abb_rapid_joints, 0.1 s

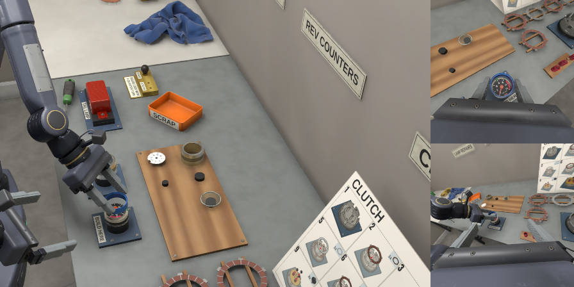R joints 11 -44 -10 142 37 52 112, 274 -190 248, 68 56 -48, 51 -83 -24, 110. L joints -8 24 29 136 70 -28 100, 389 12 86, 57 -33 -76, -50 -87 0, 53. Torso joints 490. Camera 400 -949 1044, 16 75 -64, 98 -18 4
T_ROB_R: MoveAbsJ [11.1,-44.5,-10.1,141.6,36.9,51.7,111.6], vmax, fine, tool0;
T_ROB_R: g_MoveTo 110.0;
T_ROB_L: MoveAbsJ [-8.1,23.7,28.8,136.1,70.0,-27.8,99.8], vmax, fine, tool0;
T_ROB_L: g_MoveTo 53.0;
Set_torso [490.3];

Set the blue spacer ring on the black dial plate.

T_ROB_L: MoveAbsJ [-8.1,24.0,28.9,136.3,69.5,-28.2,100.6], vmax, fine, tool0;
T_ROB_L: g_MoveTo 50.2;
